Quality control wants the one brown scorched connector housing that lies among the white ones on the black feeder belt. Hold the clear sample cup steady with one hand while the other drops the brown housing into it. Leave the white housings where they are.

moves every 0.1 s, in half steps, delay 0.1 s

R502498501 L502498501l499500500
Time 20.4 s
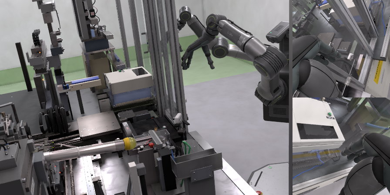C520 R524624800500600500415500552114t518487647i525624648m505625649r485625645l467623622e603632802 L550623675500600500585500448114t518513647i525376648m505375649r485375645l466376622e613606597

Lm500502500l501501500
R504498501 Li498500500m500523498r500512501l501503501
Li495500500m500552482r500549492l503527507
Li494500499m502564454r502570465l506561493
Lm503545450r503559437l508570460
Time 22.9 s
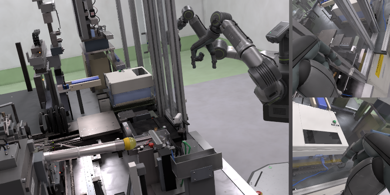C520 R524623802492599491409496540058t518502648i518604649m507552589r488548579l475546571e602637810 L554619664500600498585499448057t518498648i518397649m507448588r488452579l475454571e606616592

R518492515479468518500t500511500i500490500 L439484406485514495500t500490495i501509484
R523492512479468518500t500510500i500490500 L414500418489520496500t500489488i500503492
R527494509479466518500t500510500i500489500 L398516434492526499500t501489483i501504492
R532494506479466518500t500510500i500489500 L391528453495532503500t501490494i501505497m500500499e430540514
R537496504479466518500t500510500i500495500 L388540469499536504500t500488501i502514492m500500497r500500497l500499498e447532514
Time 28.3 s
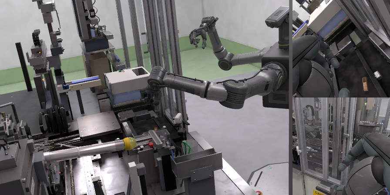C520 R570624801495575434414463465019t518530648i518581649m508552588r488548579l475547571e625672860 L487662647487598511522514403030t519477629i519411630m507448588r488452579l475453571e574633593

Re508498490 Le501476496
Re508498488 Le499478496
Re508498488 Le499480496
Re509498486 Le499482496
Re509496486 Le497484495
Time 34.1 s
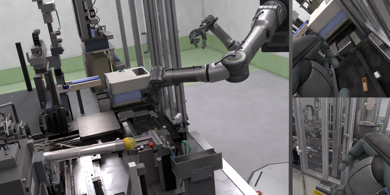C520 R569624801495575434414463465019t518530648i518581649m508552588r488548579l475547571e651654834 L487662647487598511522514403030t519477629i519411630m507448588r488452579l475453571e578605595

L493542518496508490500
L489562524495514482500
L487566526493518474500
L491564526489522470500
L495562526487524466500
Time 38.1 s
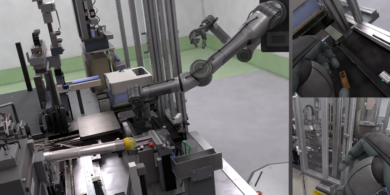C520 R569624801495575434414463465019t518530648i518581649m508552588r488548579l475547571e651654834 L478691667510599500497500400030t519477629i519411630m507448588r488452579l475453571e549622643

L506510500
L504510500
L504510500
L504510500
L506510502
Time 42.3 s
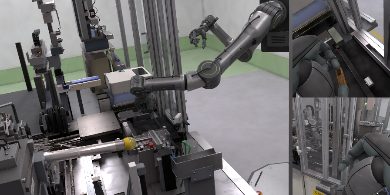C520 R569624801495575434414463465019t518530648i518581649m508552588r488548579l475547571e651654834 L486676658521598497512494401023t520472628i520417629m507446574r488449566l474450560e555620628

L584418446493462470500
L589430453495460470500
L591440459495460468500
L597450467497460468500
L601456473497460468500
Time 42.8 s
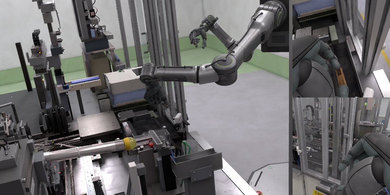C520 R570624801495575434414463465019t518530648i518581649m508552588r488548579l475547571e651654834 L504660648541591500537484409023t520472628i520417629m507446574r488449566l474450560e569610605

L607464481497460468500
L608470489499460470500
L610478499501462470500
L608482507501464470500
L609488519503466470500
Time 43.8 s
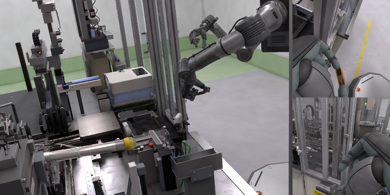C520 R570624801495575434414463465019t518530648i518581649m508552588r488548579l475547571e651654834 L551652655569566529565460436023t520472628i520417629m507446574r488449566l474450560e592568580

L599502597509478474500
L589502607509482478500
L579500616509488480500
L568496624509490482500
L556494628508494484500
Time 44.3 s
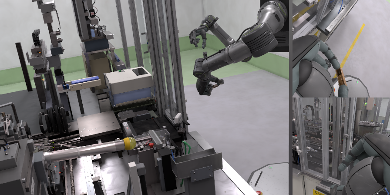C520 R569624801495575434414463464019t518530648i518581649m508552588r488548579l475547571e651654834 L571653677575551542565451442023t520472628i520417629m507446574r488449566l474450560e597578578

L546492627508494486500
L536490627508496486500
L530486627506498488500
L524482627506500490500
L518480631506502492500
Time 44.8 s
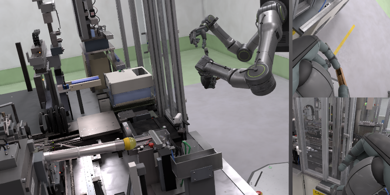C520 R569624801495575434414463465019t518530648i518581649m508552588r488548579l475547571e651654834 L580651705579540547562448441023t520472628i520417629m507446574r488449566l474450560e600620588

L512478632506502492500
L506476636506504492500
L502474640506504492500
L498470642506504494500
L494470642504504494500
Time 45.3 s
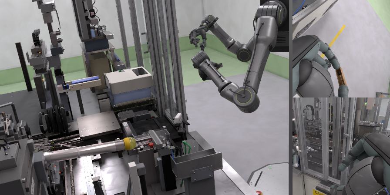C520 R569624801495575434414463465019t518530648i518581649m508552588r488548579l475547571e651654833 L581646733582532547557447437023t520472628i520417629m507446574r488449566l474450560e594655624

L490468640504504496500
L486468638504504496500
L484466638504504498500
L480466637502502498500
L478468633502502498500
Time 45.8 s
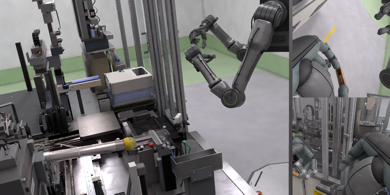C520 R569624801495575434414463464019t518530648i518581649m508552588r488548579l475547571e651654833 L578639763585527545552447433023t520472628i520417629m507446574r488449566l474450560e589668667

L478472625
L479476611
L481480597500500500500
L484486580
L488490562
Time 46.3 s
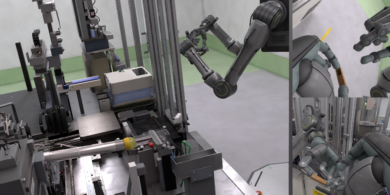C520 R570624801495575434414463465019t518530648i518581649m508552588r488548579l475547571e651654833 L574634788586525544550446432023t520472628i520417629m507446574r488449566l474450560e586664698

L493494538
hold
hold
hold
hold
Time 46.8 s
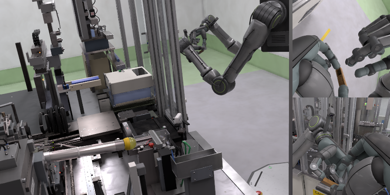C520 R570624801495575434414463465019t518530648i518581649m508552588r488548579l475547571e651654833 L572633795586525544550446432023t520472628i520417629m507446574r488449566l474450560e586662707

hold
L500500498
L498500496
L498500496
hold
hold
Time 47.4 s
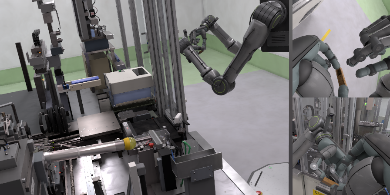C520 R570624801495575434414463465019t518530648i518581649m508552588r488548579l475547571e651654833 L572634794586525544551446433023t520472628i520417629m507446574r488449566l474450560e586662706

hold
R502508492
R502516484
R503524476
R503526474
R503524476
R503522478
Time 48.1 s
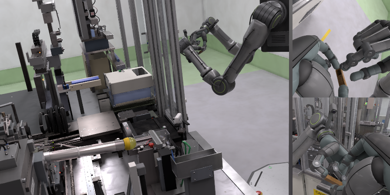C520 R570628798495575434414463465019t518530648i518581649m508552588r488548579l475547571e652656829 L572634794586525544551446433023t520472628i520417629m507446574r488449566l474450560e586662706

R502514486
R502506492
hold
hold
Rt500503500i500498500
Rt500506500i500495500
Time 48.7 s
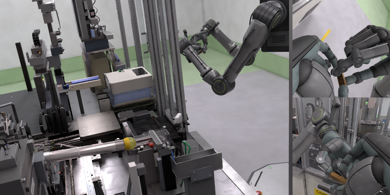C520 R570631795495575434414463465019t518530648i518581649m508552588r488548579l475547571e652658825 L571634794586525544551446432023t520472628i520417629m507446574r488449566l474450560e586662706

Ri500495500
Rt500505500i500495500
Rt500505500i501495500
Rt500505500i501495500
Rt499505500i500495500
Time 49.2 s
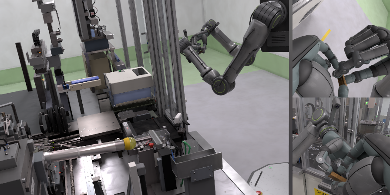C520 R570631795495575434414463465007t518538648i519574649m508552588r488548579l475547571e652658825 L571634794586525544551446432023t520472628i520417629m507446574r488449566l474450560e586662706

Rt499505500i500495500
Rt500505500i500495500
Rt500505500i500494500
Rt500500499i501494500
Rt500504499i500497499
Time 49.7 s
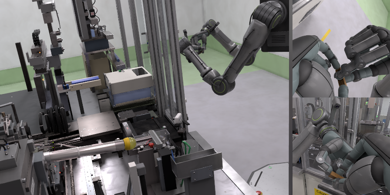C520 R570631795495575434414463465000t518543649i519567650m508552588r488548579l475547571e652658825 L571634794586525544551446433023t520472628i520417629m507446574r488449566l474450560e586662706

Rt501510497i501493497m500500498r500500498l500500498
Rt502516495i502489495m500500496r500500496l500500497
Ri502487495l501500497
Rt501515495i502486495m500500496r500500497l501501497
Rm500500496r500500497l501501497
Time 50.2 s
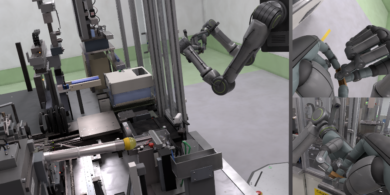C520 R570631795495575434414463465000t518545648i519566649m508552585r488548575l475547568e652658825 L571634794586525544551446432023t520472628i520417629m507446574r488449566l474450560e586662706

Rm500500496r500500497l501501497
Rm500500496r500500497l500500497
Rm500500496r500501497l500500497
hold
Rm500500497r500501497l500501498
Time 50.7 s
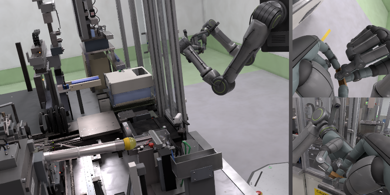C520 R570631795495575434414463465000t518545648i519566649m508552578r489549570l475548563e652658825 L571634794586525544551446433023t520472628i520417629m507446574r488449566l474450560e586662706

R502498498
Rm500501498r499501498l500501498
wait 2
Rt502514495m500501499r500502499l500501500 Lt500499500i500503499
Lt500500499i500501500
L502500498t500501500i500499500
R502498498
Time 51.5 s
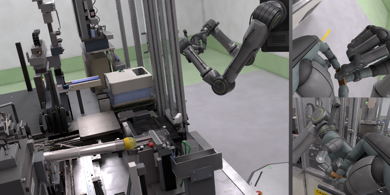C520 R570631795495575434414463465000t518544648i519566649m508554575r488551567l474550561e652658824 L571634794586525544551446433023t520472628i520416629m507446574r488449566l474450560e586662706

Lt500501500i500499500
Lt500502500i500499500
Lt498506502i499495502m500500501r500500501l500500501
Lt498510508i498492508m500501506r500501502l500501502
Lt496510514i498493512m500501507r500502507l501502506
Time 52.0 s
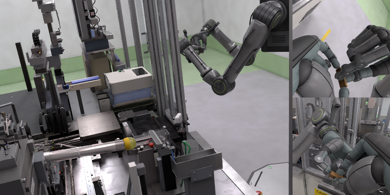C520 R570631795495575434414463465000t518545648i519566649m508554575r488551567l474550561e652659824 L571634794586525544551446433030t519477629i520412631m507446575r488449567l474450561e586662706

Lt499509515i499490516m500500507r500502505l502504505
Lt501507511m500500507r500503505l501502506
Lt503510506i500490506m500501506r500502504l500500504
Lt503511503i500489502m500501505l500499504
Lt502510501i500487501r500500503l500500502
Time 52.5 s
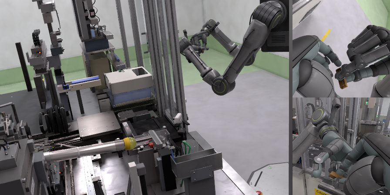C520 R570631795495575434414463465000t518545648i519566649m508554575r488551567l474550561e652658824 L571634794586525544551446432053t519493648i518396649m507448587r488453575l474453569e586662706

Lt501511500i500488500l500500502
Lt498511500i500491500r500499502
hold
Li500498500l501500500
hold
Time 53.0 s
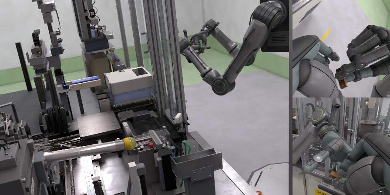C520 R570631795495575434414463465000t518545648i519566649m508554575r488551567l474550561e652658824 L571634794586525544551446432077t518509648i518381649m507448588r488452578l474453571e586662706

hold
L498500492
L493506482
L491518466502496502500
L494530450502494504500
L502544430502488506500
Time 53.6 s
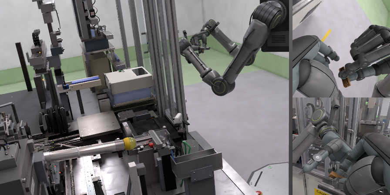C520 R570631795495575434414463465000t518545648i519566649m508554575r488551567l474550561e652658824 L570635792586526545551447433078t518509648i518380649m507448588r488452578l475453571e585662703

L511552414500484508500
L519562399500478510500
L521566389500474512500
L522568381500470512500
L518566376500466514500
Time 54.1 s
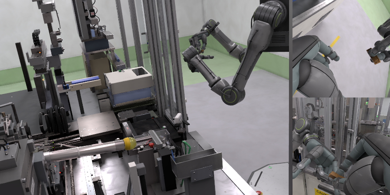C520 R570631795495575434414463465000t518545648i519566649m508554575r488551567l474550561e652659824 L571647775577531556563451440078t518509648i518380649m507448588r488452578l475453571e595671681

L514564374500462514500
L508562374500460512500
L502558372500458512500
L496554372498458510500
L490548372496456510500
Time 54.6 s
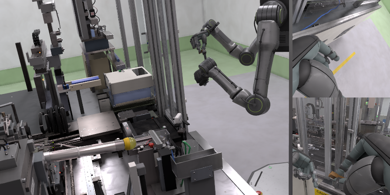C520 R570631795495575434414463465000t518545648i519566649m508554575r488551567l474550561e652658824 L572661749556538574581457460078t518509648i518380649m507448588r488452578l475453571e617673645

L486544374496454508500
L482540377496454508500
L478536379496454508500
L476532381494452508500
L474530383492452506500
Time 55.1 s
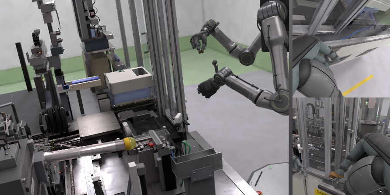C520 R570631795495575434414463465000t518545648i519566649m508554575r488551567l474550561e652658825 L567671722527543586592462490078t518509648i518380649m507448588r488452578l475453571e636660613

L473526385492452506500
L471522387490452504500
L471520389490452504500
L471516391490452504500
L471514391488452504500
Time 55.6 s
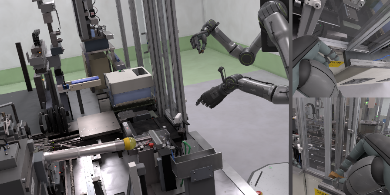C520 R570631795495575434414463465000t518545648i519566649m508554575r488551567l474550561e652658825 L560676697496550587591466524078t518509648i518379649m507448588r488452578l475453571e647645596

L471510391486452504500
L473508393486450504500
L473506393486450504500
L475504393484452504500
L477502391482452501500
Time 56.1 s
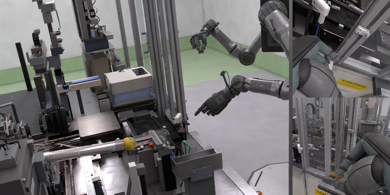C520 R570631795495575434414463465000t518545648i519566649m508554575r488551567l474550561e652658825 L552679674467557575578472555078t518509648i518379649m507448588r488452578l475453571e651634587

L479500389482452501500
L483498387482452501500
L485496384480454503500
L488496380478454503500
L490496376478456503500
